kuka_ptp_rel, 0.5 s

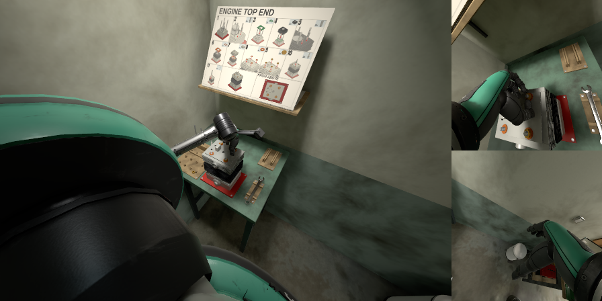R joints 18 73 28 112 77 -103 14, 378 -440 493, 0 0 -100, 100 0 0, 96, tips 15 -12 123, 21 106 124, 4 106 125, -13 107 122, -28 104 102. L joints -3 46 -4 125 17 -88 56, 417 343 185, 0 0 -100, -84 -55 0, 10, tips 17 -29 106, 18 -65 107, 7 -43 74, -10 -40 66, -21 -39 59. Torso joints 406. Base. Head 43 45. Camera 63 55 641, 51 48 -71, 68 -73 -1

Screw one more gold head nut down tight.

R: PTP_REL {A1 0.01, A2 0.02, A3 -0.08, A4 -0.10, A5 -0.01, A6 0.08, A7 -0.06}
L: PTP_REL {A1 0.98, A2 -1.12, A3 -0.92, A4 -0.19, A5 -2.03, A6 -2.11, A7 2.43}
L: GRIP(3.5)
L: SET_thumb({thumb_x 1.0, thumb_y -0.9, thumb_z 0.2})
L: SET_index({index_x 2.2, index_y 9.5, index_z 0.3})
